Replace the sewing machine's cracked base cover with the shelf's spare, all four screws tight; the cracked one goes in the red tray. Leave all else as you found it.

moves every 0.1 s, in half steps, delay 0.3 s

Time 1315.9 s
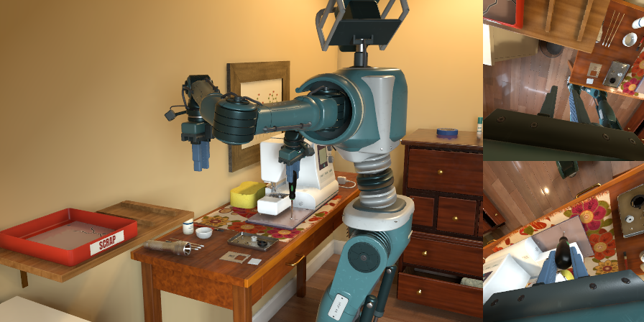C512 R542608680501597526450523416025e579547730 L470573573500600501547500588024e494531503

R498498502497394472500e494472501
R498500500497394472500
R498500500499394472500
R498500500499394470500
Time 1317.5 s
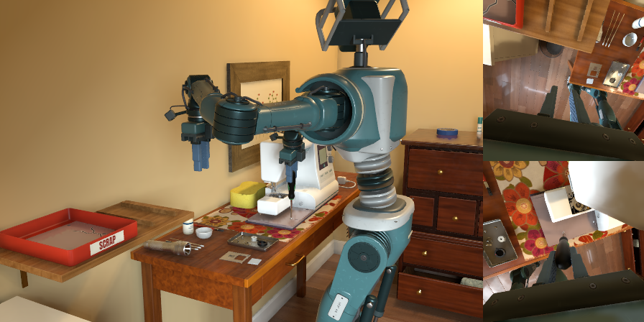C512 R540608680501597526534475591025e572529729 L470573573500600501547500588024e494531503

R500500498499394470500
R500500498500402474500e489476493
R502504500501438484500
R502506502499478494500
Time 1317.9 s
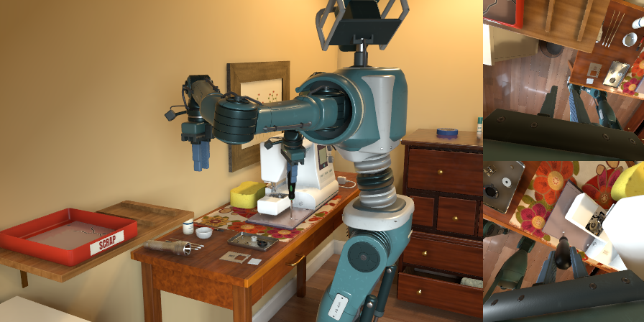C512 R540608680501597526454478586025e570526727 L470573573500600500547500588024e494531503

hold
R500504502500500500500
hold
hold
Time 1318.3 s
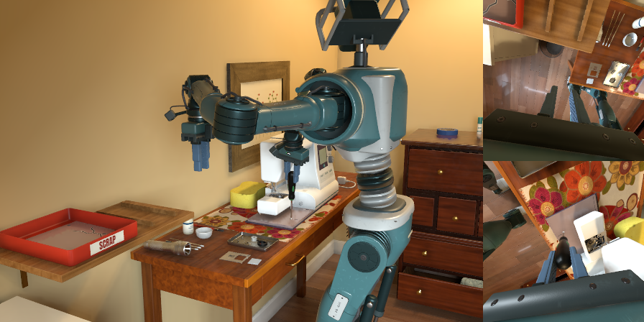C512 R541608680501597526423484562025e569524727 L470573573500600501547500588024e494531503

R500504502501546512500
R500504502500590524500
R500504502501606530500
R500504502501608530500
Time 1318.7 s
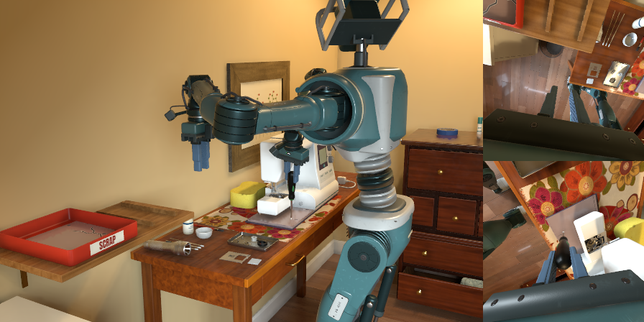C512 R541608680501597526426483565025e569525727 L470573573500600501547500588024e494531503

R500504504501608530500
R500504504501610530500e513518509
R502504504501610530500
R502504504501608530500
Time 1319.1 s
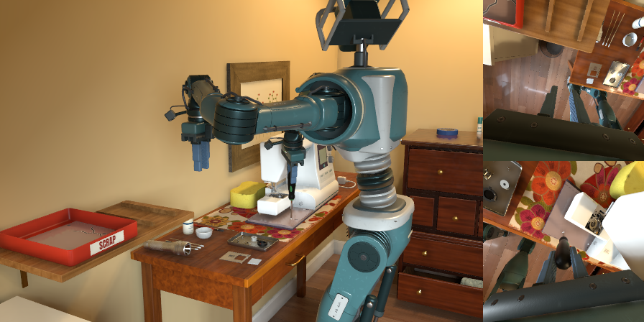C512 R541608680501596527497473596025e571530728 L470573573500600501547500588024e494531503

R502504504501608530500
R502504504501608530500
R502504502501608530500e513520507
R502504502501610530500
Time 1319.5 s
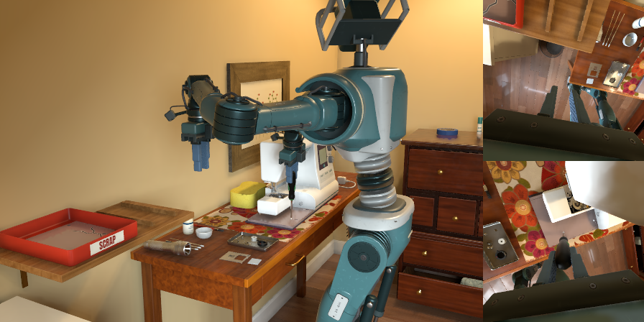C512 R541608680500596526572481567025e574534729 L470573573500600501547500588024e494531503

R502504502501610528500
R502504502499608528500
R502504502501608530500
R504504500501608530500e508520499
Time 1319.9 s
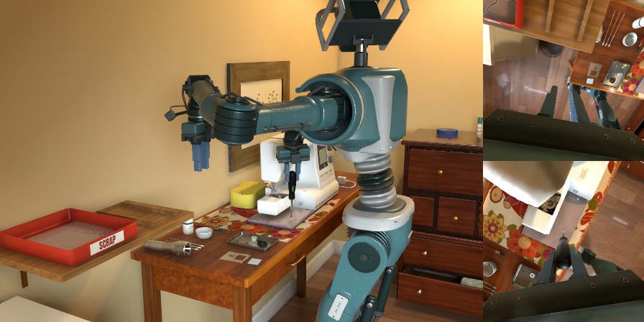C512 R541608680501596527600501494025e576539730 L470573573500600501547500588024e494531503

R502504500501610530500
R502506500501610530500
R502506500501608528500
R502504500501608528500
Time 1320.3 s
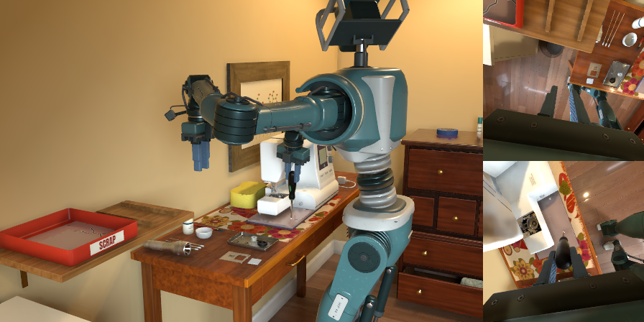C512 R541608680500596526563520425025e578543730 L470573573500600501547500588024e494531503

R500506500501608530500e510522501
R500506500501608530500
R500504500501608528500
R500504502499608530500
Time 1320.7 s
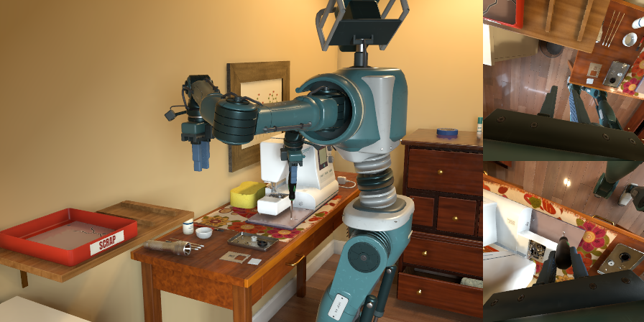C512 R541608680501596527496527404025e579548730 L470573573500600501547500588024e494531503

R500504502501610530500
R500504500501610528500e508522495
R498506500501608528500
R500504502500600526500
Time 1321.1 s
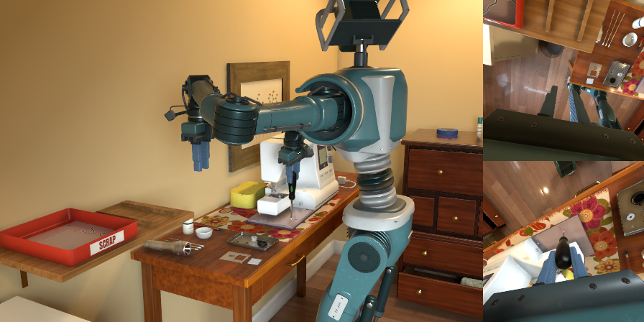C512 R541608680500597526417515446025e581555729 L470573573500600501547500588024e494531503

R500500502499564516500
R500498502498518504500
R502496500499462488500
R502496500500416476500e487462511
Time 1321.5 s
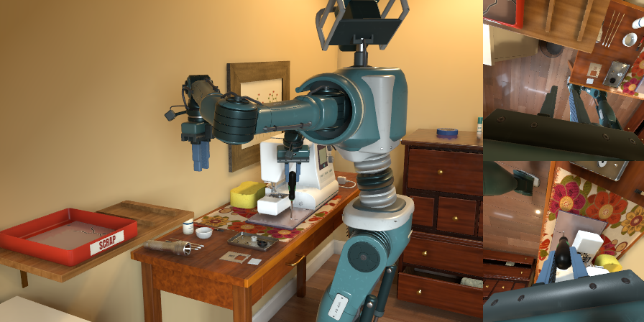C512 R541608680500596526401496516025e582559728 L470573573500600501547500588024e494531503

R502500500499398472500e483450512
R502500502499396472500
R502498502497394472500
R502498502497394470500
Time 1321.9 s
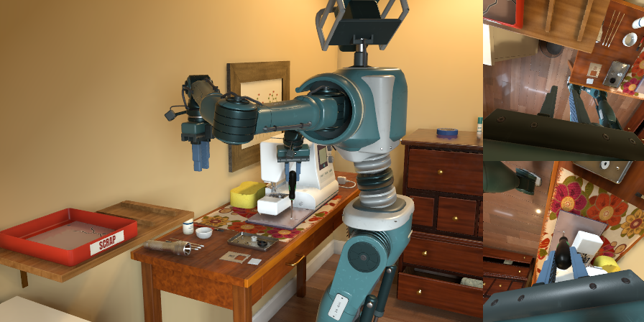C512 R541608680501597526403507478025e580553729 L470573573500600501547500588024e494531503

R500500500499394472500e490472503
R498500500499394472500
R498498502497394472500
R500498502497394472500
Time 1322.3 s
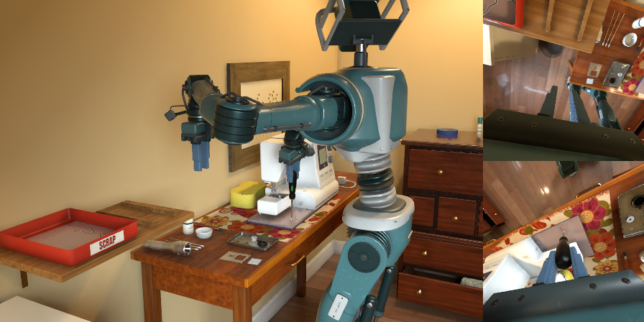C512 R542608680501597526450523416025e579547730 L470573573500600501547500588024e494531503

R500498502499394472500
R500500500499394472500e490474499
R498500500499394470500
R498500500499394470500
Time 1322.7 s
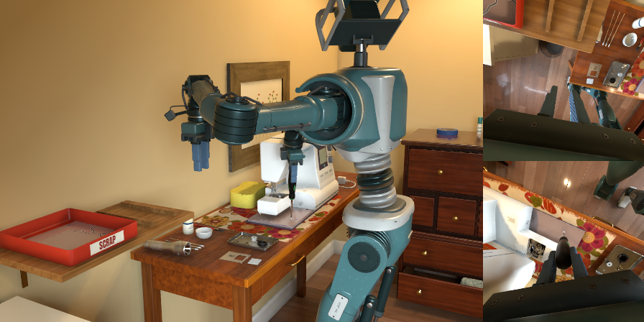C512 R542608680501597526530524408025e578542730 L470573573500600501547500588024e494531503

R498498502499394472500
R498498500497394472500
R498500500497394470500
R498500500499394470500
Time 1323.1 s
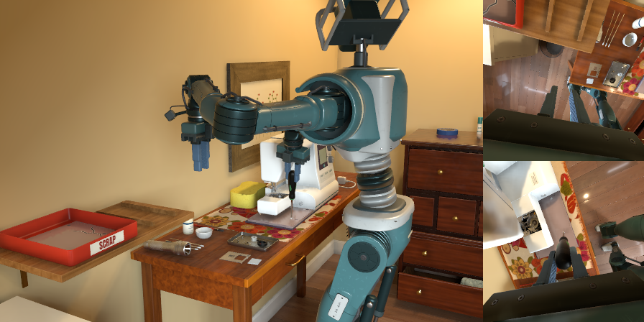C512 R541608680501597526591510459025e576537730 L470573573500600501547500588024e494531503

R498500500499394472500
R498500498499394472500
R498500498499394470500
R498498498499394470500
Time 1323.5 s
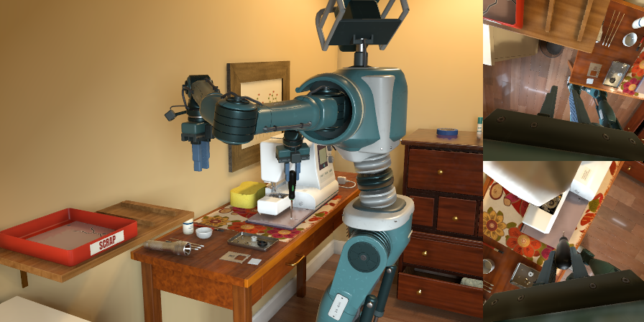C512 R541608681501597526592489537025e574534730 L470573573500600501547500588024e494531503

R500500498497394470500
R500500498497394472500
R500500498499394472500
R500498498499394472500
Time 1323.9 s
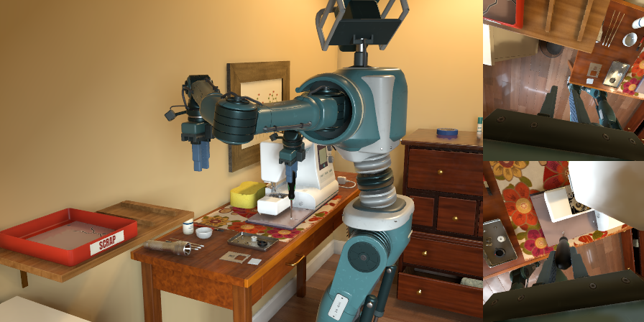C512 R540608680501597526534475591025e572530729 L470573573500600501547500588024e494531503

R502500498499394472500e487476489
R500500498500402474500
R500504500500438482500
R500506502
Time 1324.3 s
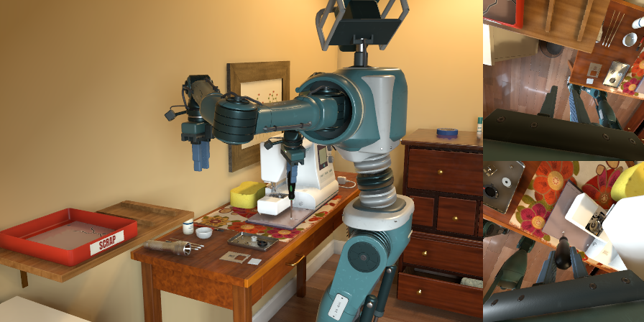C512 R540608680501597526454478586025e570525727 L470573573500600501547500588024e494531503

hold
R500504502
hold
R500504502500500500500
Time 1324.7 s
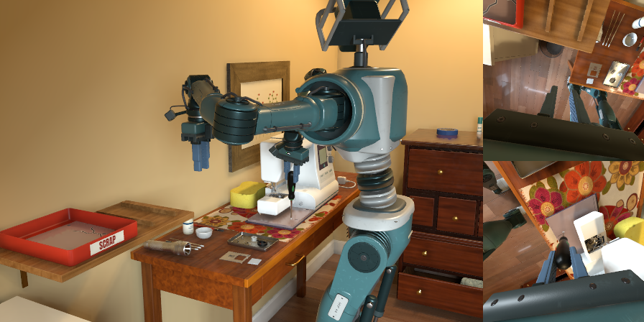C512 R541608680501597526423484562025e569524727 L470573573500600501547500588024e494531503

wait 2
R500504502499546512500
R500504502500590526500
R500504502501606530500
R500504502501608530500
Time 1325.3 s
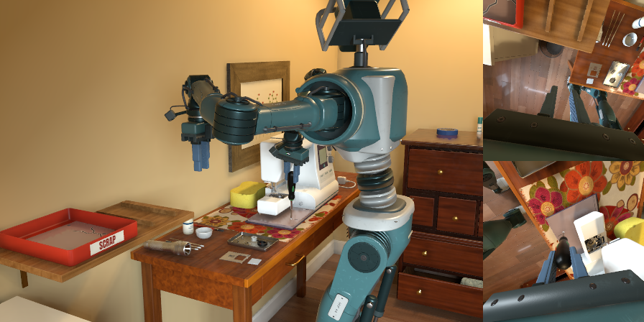C512 R540608680501597526432482571025e569525727 L470573573500600501547500588024e494531503

R500504504501608530500e513518509
R500504504501608530500
R500504504501608530500
R502504504501610530500
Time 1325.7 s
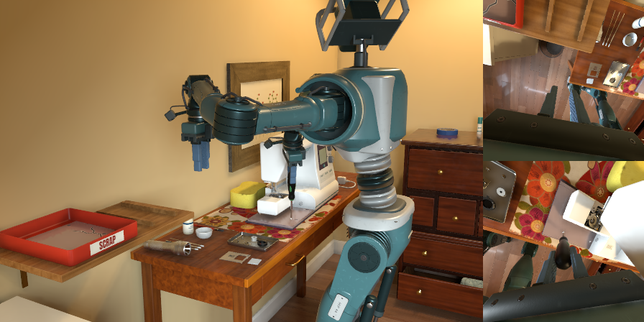C512 R541608680501596526507474596025e571529728 L470573573500600501547500588024e494531503

R502504504501610530500
R502504502501608530500
R502504502501608530500e513518507
R502504502501608530500
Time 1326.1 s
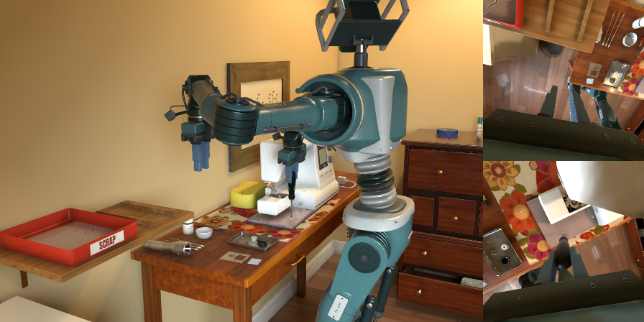C512 R541608680501596526579483559025e574534729 L470573573500600501547500588024e494531503

R502504502501608528500
R502504502501608530500
R502504502501610530500
R502504502501610530500e510522501
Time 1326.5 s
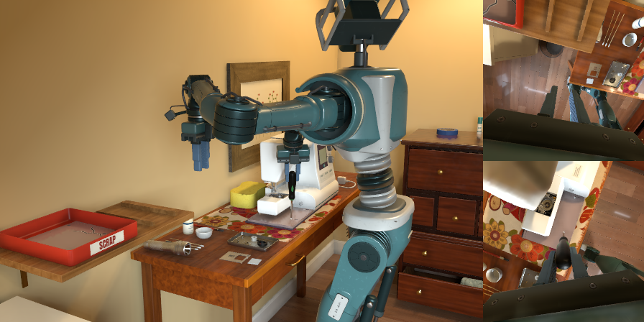C512 R541608680501596527599503485025e575539730 L470573573500600501547500588024e494531503

R502506500501608530500
R502506500501608530500
R502504500501608530500
R502504500501608530500e510524499
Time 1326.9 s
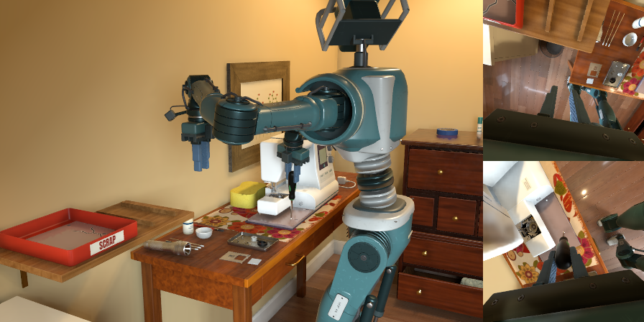C512 R541608680501596527555522419025e577544730 L470573573500600501547500588024e494531503

R500506500501608528500
R500506500501608528500
R500506500501608530500
R500506502501608530500e512522499
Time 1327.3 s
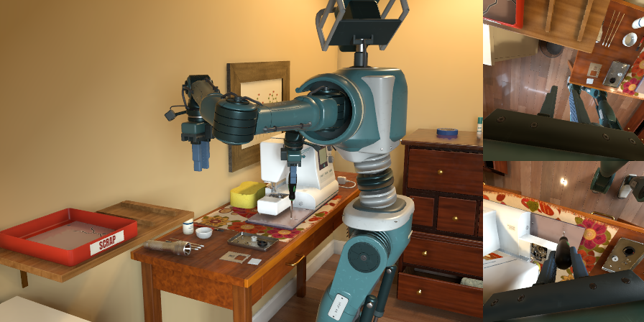C512 R541608680501596527476526407025e579549730 L470573573500600501547500588024e494531503

R500504502499610530500
R500504502501610528500
R500506500501608528500
R500504502500602526500e508522495
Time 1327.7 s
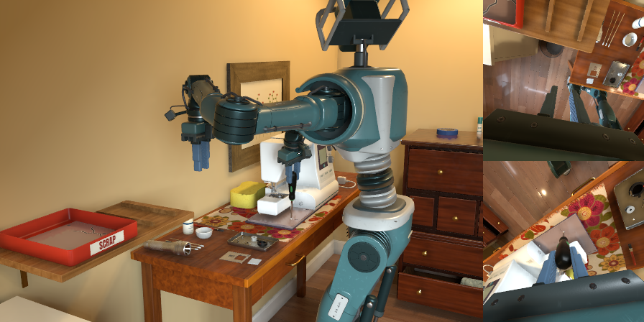C512 R541608680500597526412513454025e581554729 L470573573500600501547500588024e494531503

R500500502499564516500
R500498502498518504500
R502496500499462488500
R502496500500418476500e489468507
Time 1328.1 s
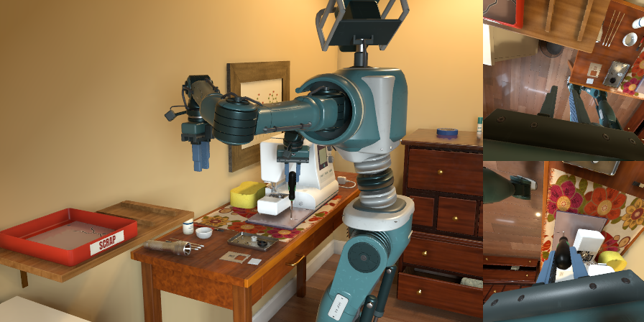C512 R541608680500597526402495518025e582559728 L470573573500600501547500588024e494531503

R502500500499398472500e485452509
R502500502499394472500
R502500502497394472500
R500500502497394472500
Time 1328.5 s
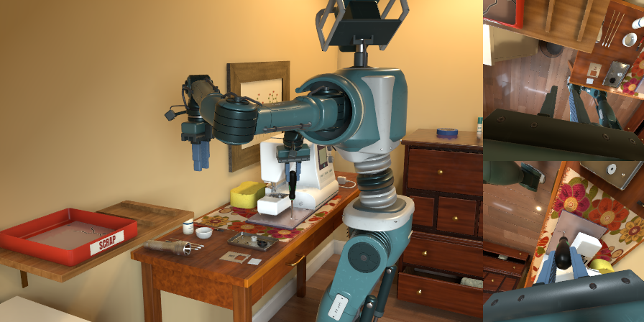C512 R541608680501597526402507479025e581556728 L470573573500600501547500588024e494531503

R500500500499394472500e490474503
R500498500499394472500
R500498502499394470500
R500498502497394470500
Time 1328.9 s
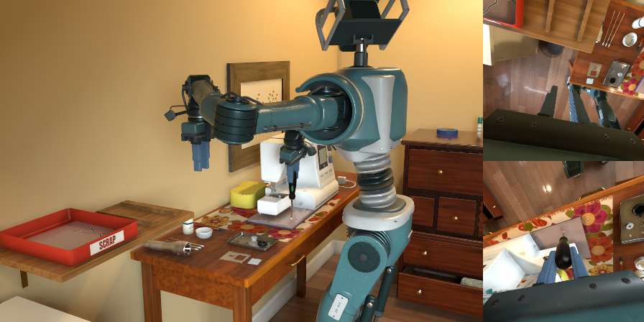C512 R542608680501597526450523416025e580549730 L470573573500600501547500588024e494531503

R498498502497394472500
R498500502499394472500e492470503
R498500500499394472500
R498498500499394470500
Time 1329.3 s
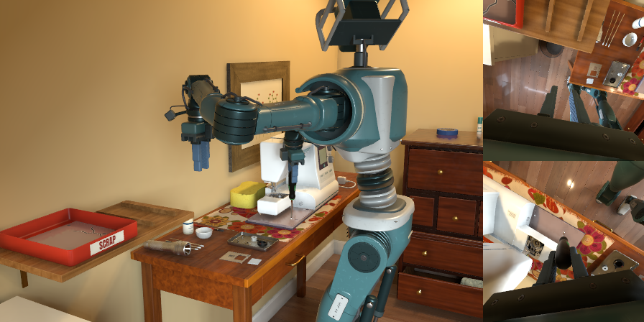C512 R541608680501597526540523411025e578543730 L470573573500600501547500588024e494531503

R498498500499394470500
R498500500497394472500
R498500500497394472500
R498500500499394472500
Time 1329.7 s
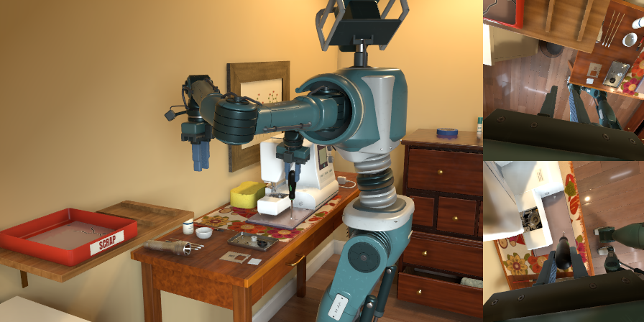C512 R541608681501596526595508469025e575537730 L470573573500600501547500588024e494531503

R498500498499394470500
R498500498499394470500
R498500498499394472500
R500498498499394472500
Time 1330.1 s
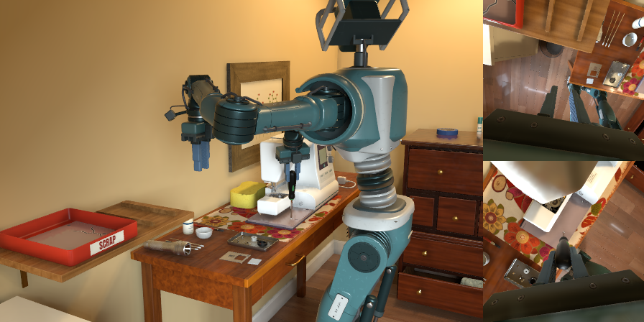C512 R541608680501597526588487546025e574534729 L470573573500600501547500588024e494531503

R500500498499394470500
R500500498499394470500
R500500498499394470500
R500498498497394472500
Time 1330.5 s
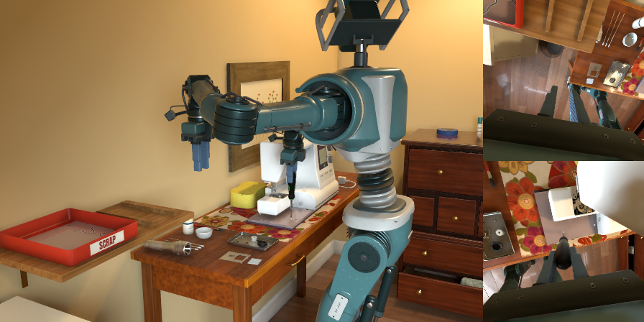C512 R540608680501597526524474594025e572530729 L470573573500600501547500588024e494531503

R500500500497394472500e493474495
R502500500500402474500
R502504500500438482500
R500508500
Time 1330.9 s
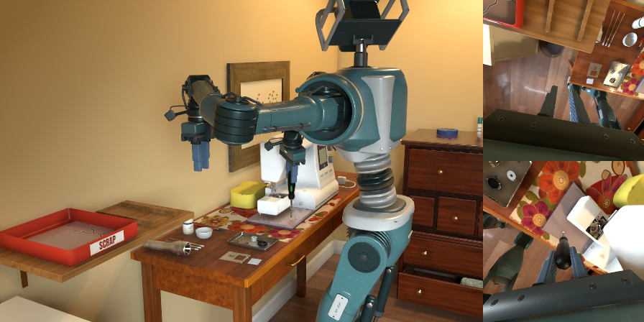C512 R540608680500597525445479581025e570525727 L470573573500600501547500588024e494531503

hold
R500504502
hold
hold
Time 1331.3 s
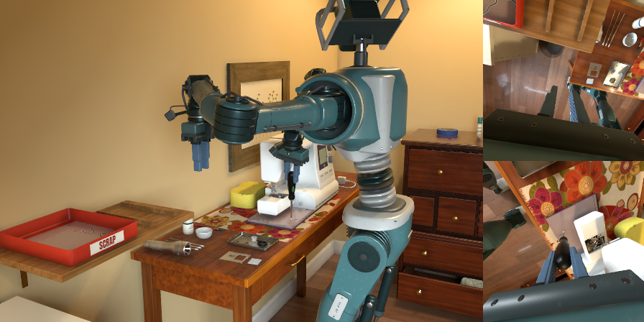C512 R541609680501597526423484562025e569524727 L470573573500600501547500588024e494531503

R500504502501544512500
R500504502500588526500
R500504502501606530500
R500504502501608530500
R500504504501610530500
R500504504501610530500e511520505
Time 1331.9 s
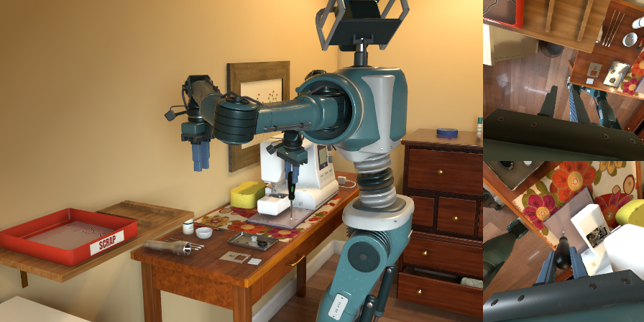C512 R541608680501597526457477587025e570527728 L470573573500600501547500588024e494531503

R502504504501608530500
R502504504501608530500
R502504504501608530500
R502504504501610530500
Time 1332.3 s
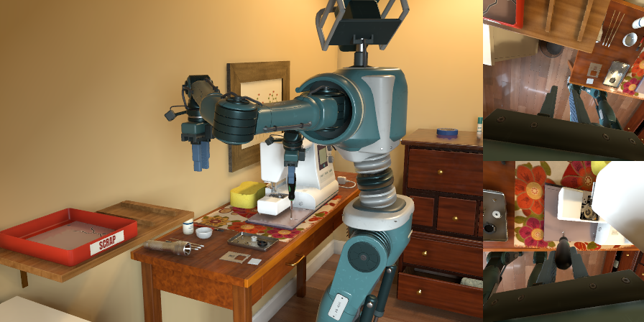C512 R540608680501596526538475589025e572532729 L470573573500600501547500588024e494531503

R502504502501610530500
R502504502501608530500e512522505
R502504502499608530500
R502504502499608530500
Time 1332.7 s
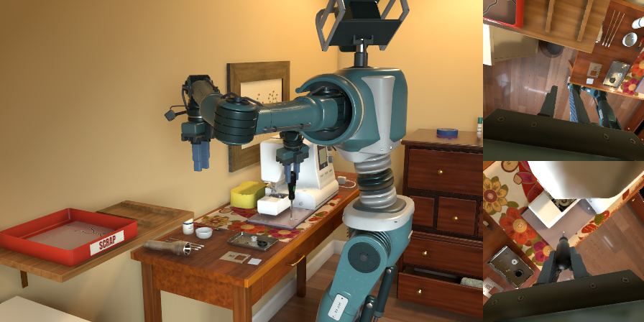C512 R541608680501596527594490533025e575537730 L470573573500600501547500588024e494531503

R502506500501608530500e508522501
R502506500501610530500
R502504500501610530500
R502504502499608530500
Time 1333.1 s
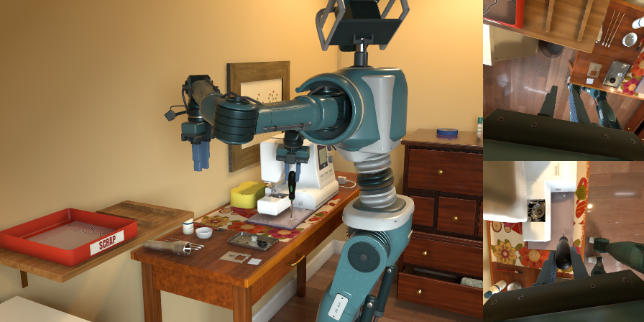C512 R541608680500596526589511456025e577541730 L470573573500600501547500588024e494531503

R502504500499608528500
R500506500501608528500e508522499
R500506498501610528500
R500506500501610530500
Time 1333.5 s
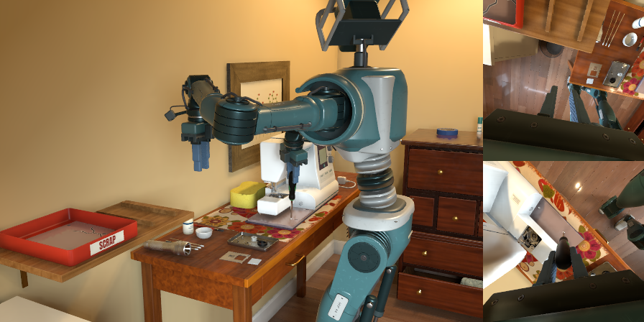C512 R542608680500596526537524410025e578546730 L470573573500600501547500588024e494531503

R500506500501608530500
R500504500501608530500e510522499
R500504502501610530500
R500504502501610528500e504504502
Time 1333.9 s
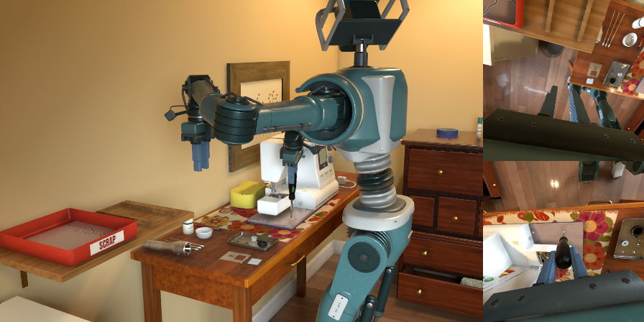C512 R541609680501596527447523418025e580552729 L470573573500600501547500588024e494531503

R500504502501608528500
R500504502500600526500
R500500502499564516500
R500498502500518504500
